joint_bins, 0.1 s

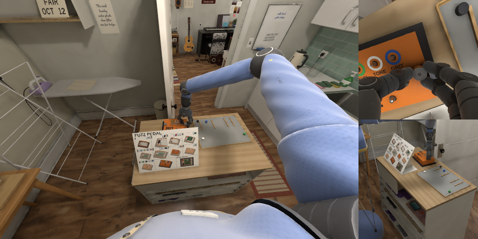R joints 93 25 -123 87 -58 4 -89, 819 -154 81, 0 0 -100, -48 -88 0, 13, tips 0 -19 175, 15 18 177, -15 15 177. Torso joints 872. Base. Camera 138 -15 868, 68 -9 -73, -13 -99 0

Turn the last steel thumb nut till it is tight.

124 129 134 126 123 126 161 0 128 128 128 128 129 129 128 128 128 129 128 128 128
